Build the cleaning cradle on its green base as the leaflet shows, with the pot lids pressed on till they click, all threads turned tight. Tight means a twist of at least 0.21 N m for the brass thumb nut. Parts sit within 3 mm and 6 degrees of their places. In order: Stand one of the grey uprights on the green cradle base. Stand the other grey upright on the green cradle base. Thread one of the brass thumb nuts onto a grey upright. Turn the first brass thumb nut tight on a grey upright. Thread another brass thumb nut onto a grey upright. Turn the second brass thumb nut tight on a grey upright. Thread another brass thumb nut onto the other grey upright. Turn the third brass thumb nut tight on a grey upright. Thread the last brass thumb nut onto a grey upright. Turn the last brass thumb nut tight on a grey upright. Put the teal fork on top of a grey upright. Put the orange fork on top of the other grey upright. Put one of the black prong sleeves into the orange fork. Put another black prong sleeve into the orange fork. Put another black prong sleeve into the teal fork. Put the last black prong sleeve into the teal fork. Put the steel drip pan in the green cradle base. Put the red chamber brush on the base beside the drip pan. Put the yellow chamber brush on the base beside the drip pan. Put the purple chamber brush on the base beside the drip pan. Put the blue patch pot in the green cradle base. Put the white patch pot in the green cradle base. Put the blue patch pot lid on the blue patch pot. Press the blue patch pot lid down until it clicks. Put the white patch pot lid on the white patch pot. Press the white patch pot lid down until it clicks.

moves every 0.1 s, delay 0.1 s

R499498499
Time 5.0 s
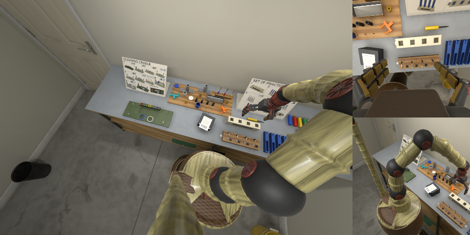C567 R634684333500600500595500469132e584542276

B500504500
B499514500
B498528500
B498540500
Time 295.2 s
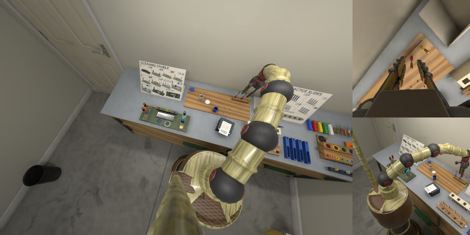C567 R659720404500600500549501413036e607605324

R497537495
R499531499
R498520499
R499507499
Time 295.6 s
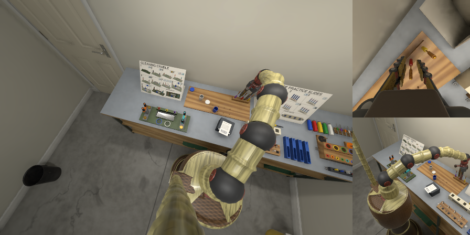C567 R659733404500600500549500413031e608613326

hold
hold
R498498498
hold
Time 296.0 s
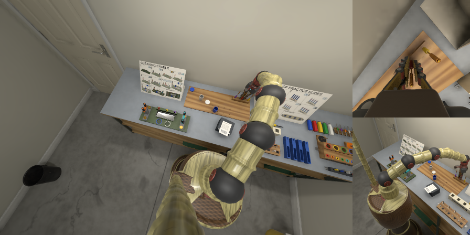C567 R659735404500600500549500413011e608614326

R498495498
R498480498
R497461498
R490445496500499500500
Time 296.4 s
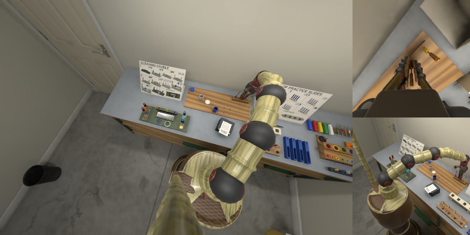C567 R658731403500600500549500413011e607608324

R478442493499498500500
R463449489499496500500
R451460486499495500500
R442474482499494501500
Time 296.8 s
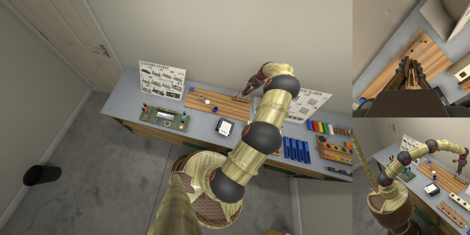C567 R651712401501600501552500415011e601592322

R438483481499493501500
R435491480499492501500
R435494481500492501500
R434496482500492501500
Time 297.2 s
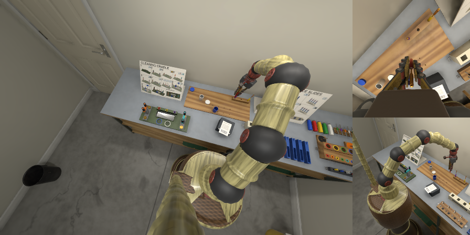C567 R624704393501600500561500421011e585571315

R435496482500493501500
R435496483499493500500
R435496484499493501500
R434496485499492501500
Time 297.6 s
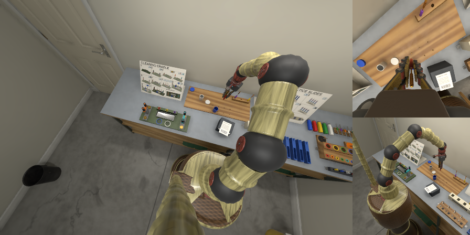C567 R601704388501600501568500427011e575564312

R435497485500492501500
R435496487500492501500
R435496488500493501500
R435496490500493501500
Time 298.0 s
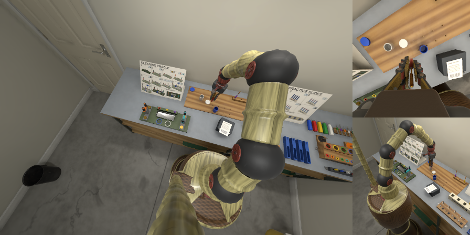C567 R574703382501600501576500435011e562559309

R435496491500493501500
R435496493500492501500
R434496494500492501500
R434496495500492501500
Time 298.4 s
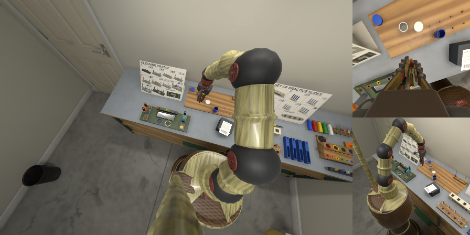C567 R544701379501600501583499444011e545556306

R434496496500492501500
R434496498500493501500
R434496499500493501500
R433497500500492501500
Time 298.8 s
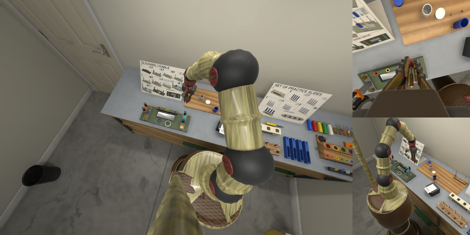C567 R521701378501600501588499452011e536556305

R433499500500492501500
R434503501500493501500
R435506502501493502500
R436513502501493502500
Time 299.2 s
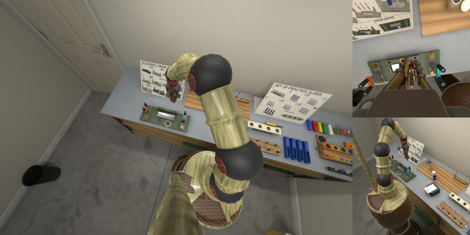C567 R494701378502600501592499462011e522560306

R439520501501493501500
R449531501500494501500
R461537501500495501500
R479536500
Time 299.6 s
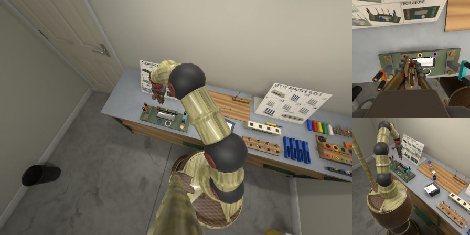C567 R469709379501600501596499471011e509571310

R492528500
R500519500
R501513499501500501500
R500505499
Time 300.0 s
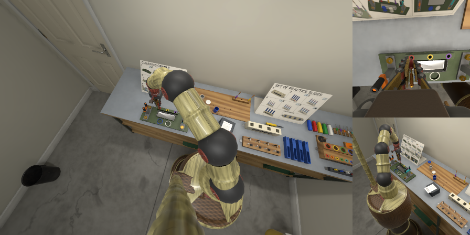C567 R464722379501600500596500473011e504580313

hold
hold
hold
R502503499499500500500
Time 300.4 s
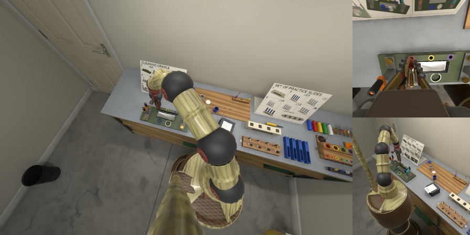C567 R463724380500600501596500473011e503581314

R502508499498500500500
R502513499498500500500
R501514500
R501516499
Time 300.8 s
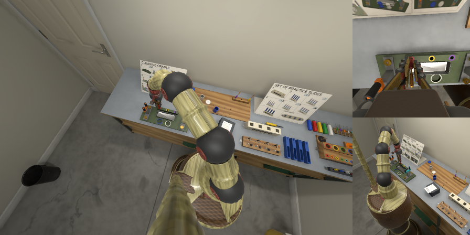C567 R464728380500600499596499473011e503586316

R501514498
R501508498
hold
hold
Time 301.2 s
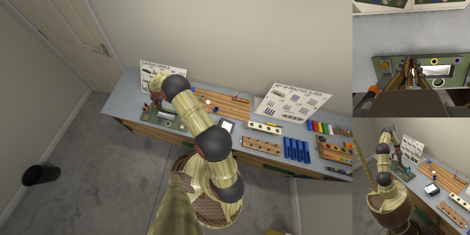C567 R464733380500600499596499473011e502588317

R501499499500500500515
hold
hold
hold
hold
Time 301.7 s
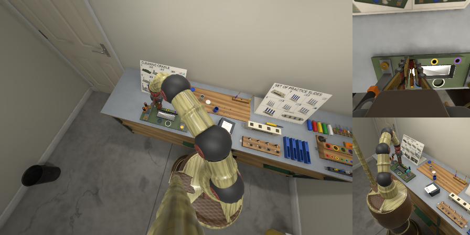C567 R464734380500600499596499473016e502589317

hold
R501494498
R500478498
R500460499
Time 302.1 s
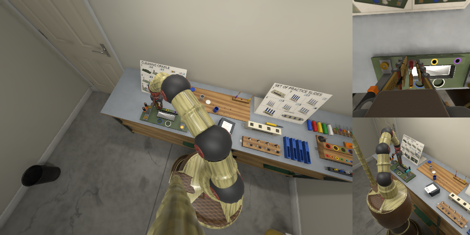C567 R464733380500600499596499473026e502588317

R502443500
R507436499
R518438500
R531448502499500500511
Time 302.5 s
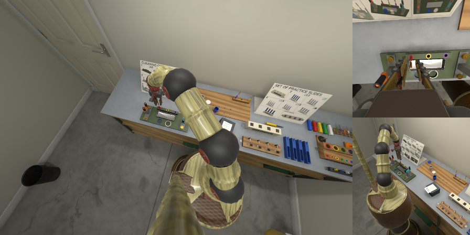C567 R465714380500600500596500473026e506575311

R546462504
R558473506
R565486505500500499500
R567494505
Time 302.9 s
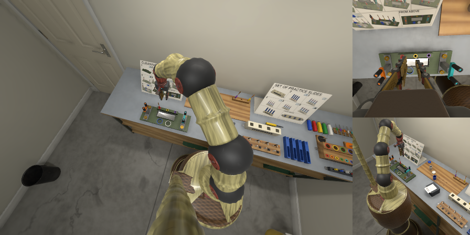C567 R481697382499600499596500473026e518563308

R568499504
R568500506
R567501506
R567501505
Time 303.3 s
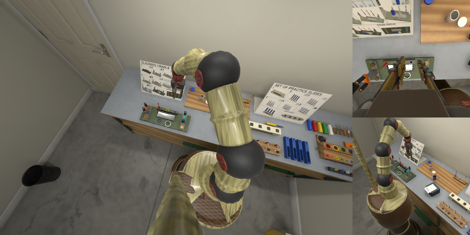C567 R508696384500600499596500473037e531559308

R568501504
R568501505
R568500506
R567501506
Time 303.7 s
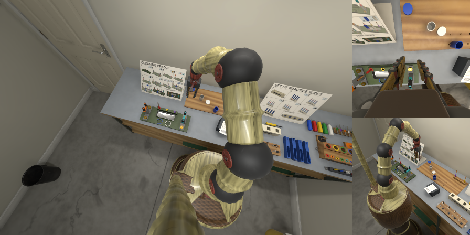C567 R535698387500600499596500473037e543558309

R567501506
R567501505
R567501505
R567501505
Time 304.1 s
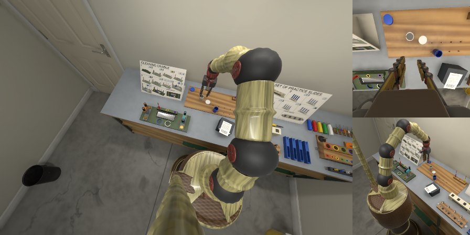C567 R566699390500600499596500473037e560560312

R567501506501500500500
R567501506
R567500506
R567500505
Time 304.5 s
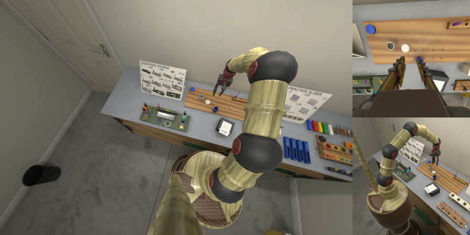C567 R589700392499600499596501473037e570564313

R567501505
R567501505
R567501506
R567501506
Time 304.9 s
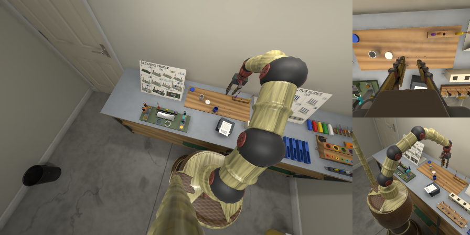C567 R616701395499600499596501473037e584570316

R567501505
R566501505
R566502506
R565504506501500499500
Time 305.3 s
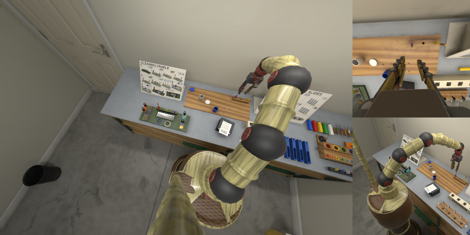C567 R647702398499600499596501473037e601585318

R559511505
R550520504
R534531502
R519536501
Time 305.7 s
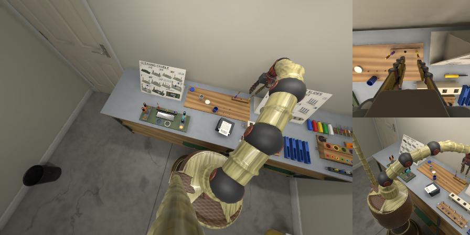C567 R670708400499600499596501473037e613604321

R505531500
R500520500
R498508499
hold
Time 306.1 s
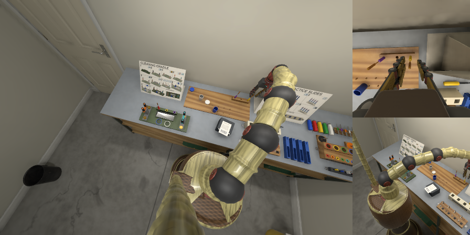C567 R673719400499600499596501473037e614611321

R498499499
hold
R497501499
R496512497
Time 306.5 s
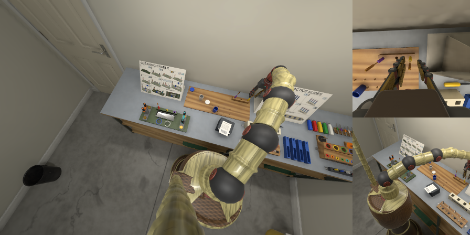C567 R674720400500600500596500473037e614612322

R495525495500500499470
R495534495
R497531498
R498520498501500500500
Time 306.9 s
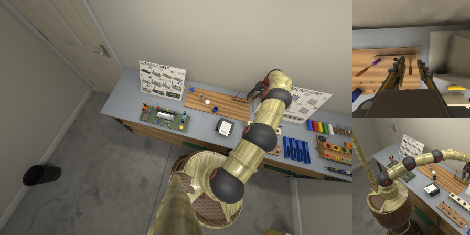C567 R673731400500600499596500473035e615619323

R498507498
hold
R498497498
hold
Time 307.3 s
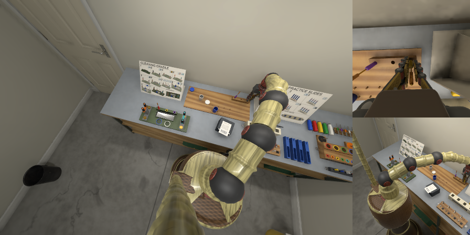C567 R673735399500600500596500473010e615620323

hold
R499498499500500500497
R499498499500500500497
R498488499500500500497
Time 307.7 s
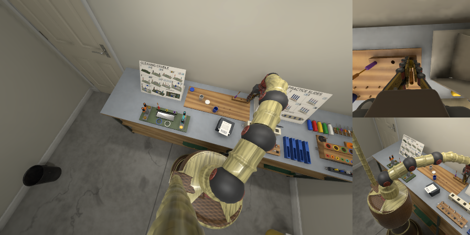C567 R673735399500600500596500473009e615621323

R497471499500500499497
R491456498500500499497
R479453496500500500497
R462459494500500500497
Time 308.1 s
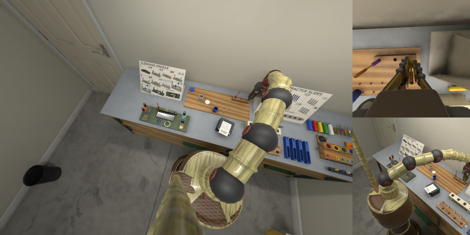C567 R671727399501600500596499473009e613612321

R447469493500500500497
R436480491500500500497
R433488490499500501497
R432493490499500501497
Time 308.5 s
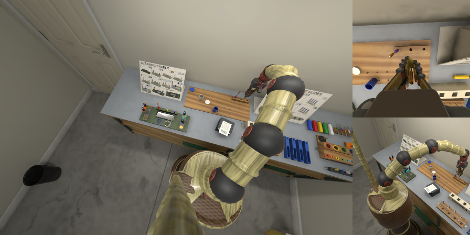C567 R653714397501600501596499473009e603591320

R433495490500500501497
R432496490500500501497
R432495489
R432495490499500501497
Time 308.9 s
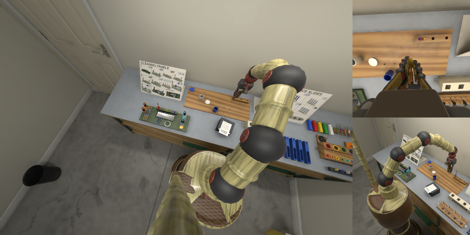C567 R626712393501600501596499473009e589578317

R433496490499500501497
R433496490500500501497
R433496490500500501497
R434495490500500501497
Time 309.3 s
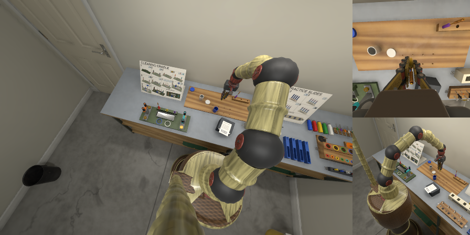C567 R599711390501600501596499473009e575570316

R434496490500500501497
R434496490500500501497
R434496490500500501497
R434496490500500501497
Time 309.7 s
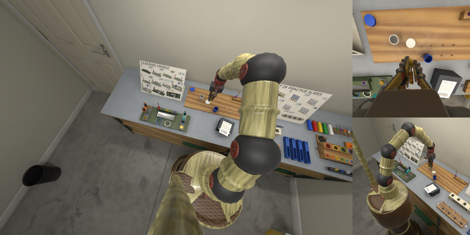C567 R571710386501600501596499473009e561564313

R434496489499500501497
R434496490500500501497
R434496490500500501497
R434496490500500501497
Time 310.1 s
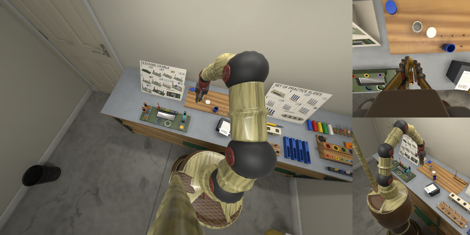C567 R544709382501600501596499473009e547562311

R434495491500500501497
R434495491500500501497
R433496490500500501497
R434499490500500501497
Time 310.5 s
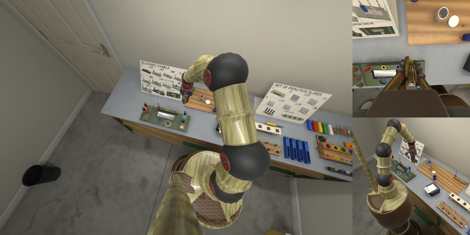C567 R518708379501600501596499473009e533561309

R434504491500500501497
R440512492500500501497
R449523492500500501497
R465529494
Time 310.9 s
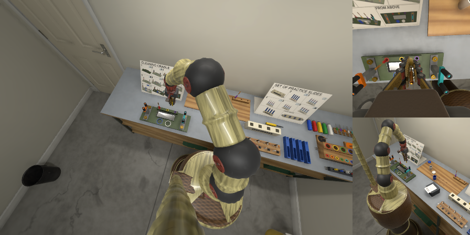C567 R489711375502600501596499473009e517567309

R481529497500500502497
R494523499
R500516499501500501497
R501509499501500500497
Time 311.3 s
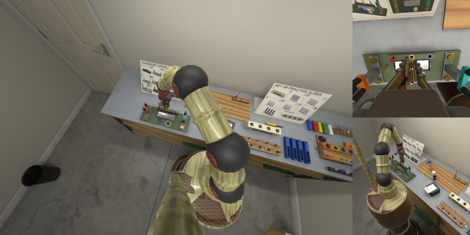C567 R482722374501600501596500473009e513573311

R500502499500500500497
R500499499500500501497
R501498499500500501497
R502498499500500500497
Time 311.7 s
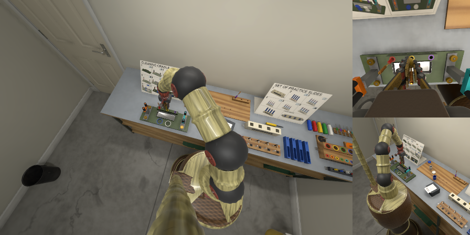C567 R481724374500600501596500473009e512575312

R501501499497500501497
R501506497491500502497
R501510496487500503497
R501511497485500504497
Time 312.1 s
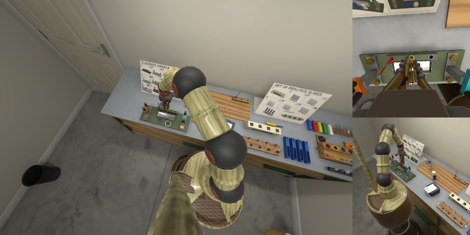C567 R481726374499600496596500473009e513577315

R501512497487500504500
R500516494491500503497
R500521492495500501500
R499527491
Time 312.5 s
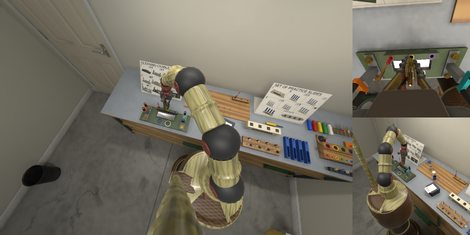C567 R480727375494597479596500473009e513585322

R499530492
R500531492499500500504
R501526492
R501522493500500500492
